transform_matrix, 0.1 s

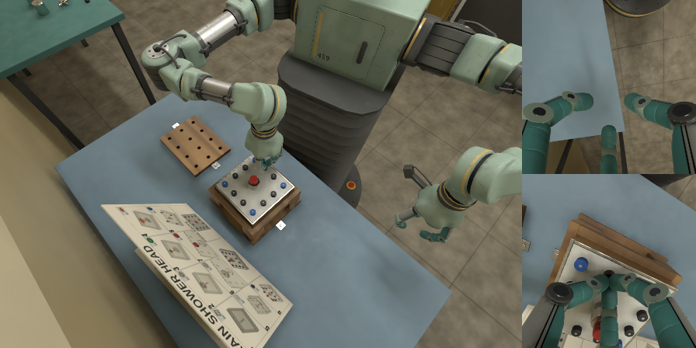R 396 -52 133, 0 0 -100, 30 95 0, 1, tips 0 -9 147, 7 4 147, -8 5 147. L 371 345 169, 0 0 -100, -100 -7 0, 39, tips 0 27 146, 24 -14 147, -24 -14 147. Base. Camera 744 160 818, -40 -26 -88, -52 85 -1
right matrix: -0.953 0.304 -0.003 0.396 0.304 0.953 0.004 -0.052 0.004 0.003 -1.000 0.133; gripper: 0.001; thumb: 0.000 -0.009 0.147; index: 0.007 0.004 0.147; middle: -0.008 0.005 0.147
left matrix: 0.074 -0.997 0.001 0.371 -0.997 -0.074 -0.001 0.345 0.001 -0.001 -1.000 0.169; gripper: 0.039; thumb: 0.000 0.027 0.146; index: 0.024 -0.014 0.147; middle: -0.024 -0.014 0.147
base: 0.000 0.000 0.000

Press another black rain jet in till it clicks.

right matrix: -0.953 0.304 -0.004 0.396 0.304 0.953 0.003 -0.052 0.004 0.002 -1.000 0.133; thumb: 0.000 -0.008 0.147; middle: -0.007 0.005 0.147
left matrix: 0.074 -0.997 0.002 0.370 -0.997 -0.074 -0.001 0.345 0.001 -0.002 -1.000 0.169; gripper: 0.040; middle: -0.024 -0.015 0.147
